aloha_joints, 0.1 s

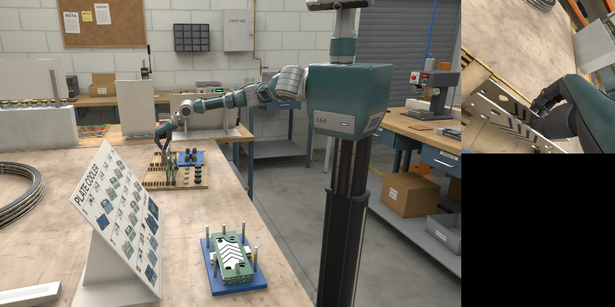R joints 116 124 -119 73 70 -37 -4, 181 -799 77, -6 -20 -98, 75 -66 9, 0, tips 14 42 124, 23 54 125, 6 54 125, -10 40 61, -21 40 55. Torso joints 813. Base. Camera 1009 478 545, -67 -67 -32, -71 71 0
[2.023, 2.172, -2.071, 1.273, 1.221, -0.639, -0.073, 0.00, 0.014, 0.042, 0.124, 0.023, 0.054, 0.125, 0.006, 0.054, 0.125, -0.010, 0.040, 0.061, -0.021, 0.040, 0.055, 0.813, 0.000, 0.000, 0.000]

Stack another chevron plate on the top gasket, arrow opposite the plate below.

[1.984, 2.176, -2.008, 1.304, 1.221, -0.680, -0.062, 0.00, 0.017, 0.058, 0.118, 0.022, 0.047, 0.122, 0.005, 0.045, 0.121, -0.010, 0.040, 0.060, -0.021, 0.040, 0.053, 0.813, 0.000, 0.000, 0.000]
